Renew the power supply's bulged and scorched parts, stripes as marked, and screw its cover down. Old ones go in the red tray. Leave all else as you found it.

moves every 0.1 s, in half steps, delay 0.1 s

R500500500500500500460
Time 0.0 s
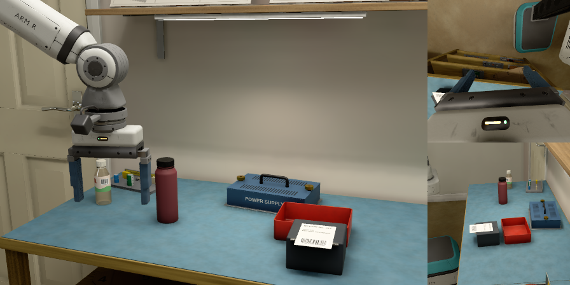C515 R454583466499600500401499516110e373480477

R502500508500500500460
R508500519500502500460
R517502537500504500460
R525504555500506500468
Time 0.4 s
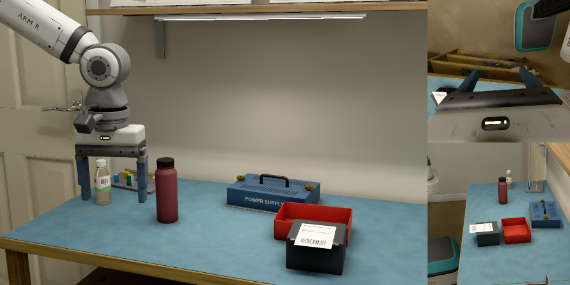C515 R456583468499600500401499517088e374480477

R531506576500508500500
R539506593500508500500
R544506604502510499500
R546508605502510499500
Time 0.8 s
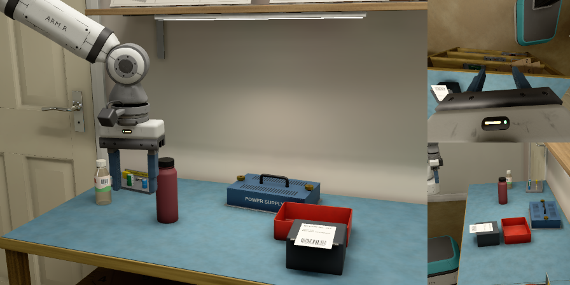C515 R463584486499600500403499523060e380482481

R546508605502510499500
R544506606502510499500
R545506608500510500500
R544506606499512498500
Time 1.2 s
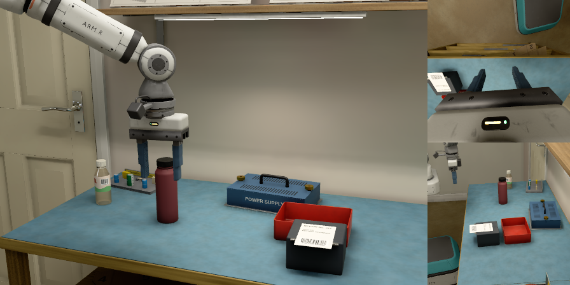C515 R473586509499600500405499530060e390487489

R546508605501512498500
R544508606502510499500
R546508605502510499500
R546508605502510499500
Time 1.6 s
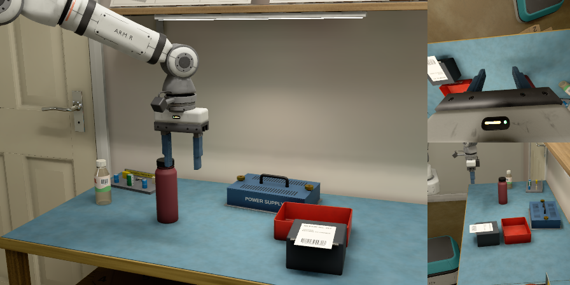C515 R483588532499600499408500538060e401495500

R544506604502510499500
R544506604502510499500
R539506595500508500500
R533506580500508500500
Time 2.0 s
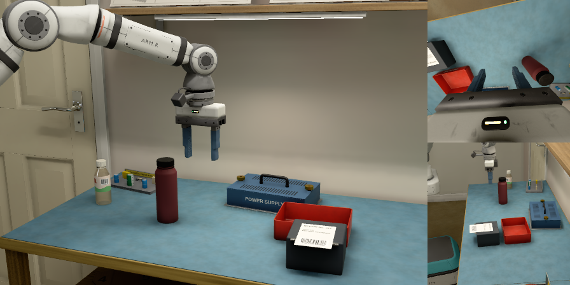C515 R493589555499600500411500545060e411507512

R526504559501506498500
R518502538501504498500
R508500519
R502500506
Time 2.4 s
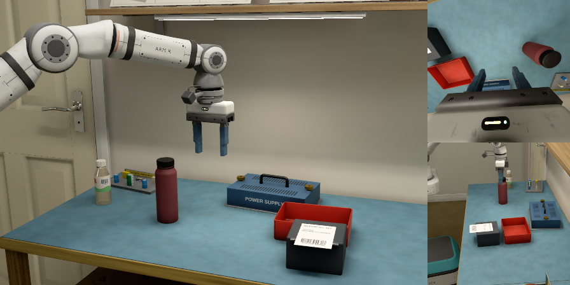C515 R498590567500600499413500549060e417519521

R500500500
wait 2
R498500501
R499500502
B500500499
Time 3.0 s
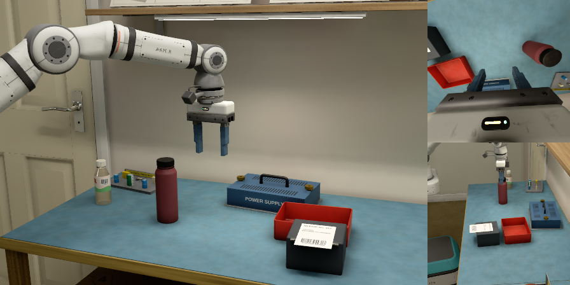C515 R498590567500600500413500549060e418520521

B500500498
B500500497
R498498501 B500500495
R499498502 B500500493
B500500492
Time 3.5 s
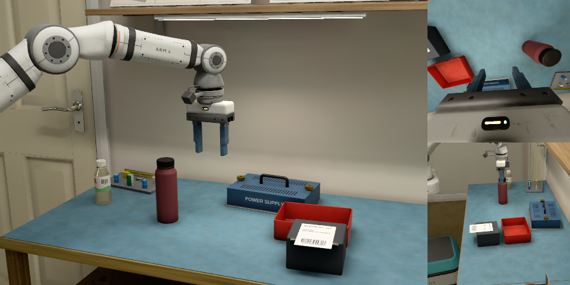C515 R498590567500600500413500549060e418520521

R498500501 B500500491
R497500503500498500500 B500499490
R494500506 B501499489
R494500508500498500500 B501499488
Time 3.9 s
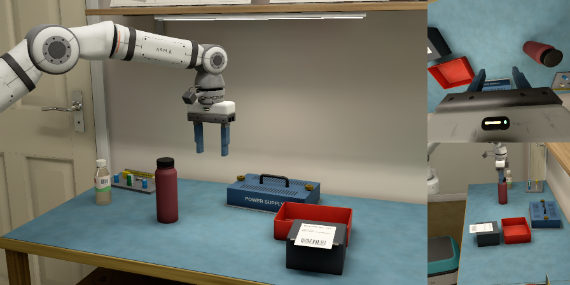C515 R499590566500600500413500549060e418520521

R495500510500498500500 B500499488
R493498511500498500500 B500499487
R491498513500498500500 B501498486
R492500515500496500500 B501498485
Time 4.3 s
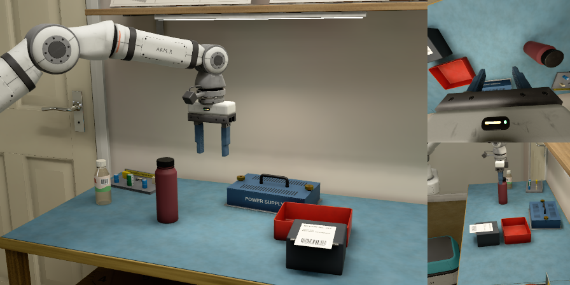C515 R499590565500600500413500550060e418520521

R490502516 B500498485
R488500516500496500500 B500498485
R489498518 B500497484
R490500522500496500500 B500497483
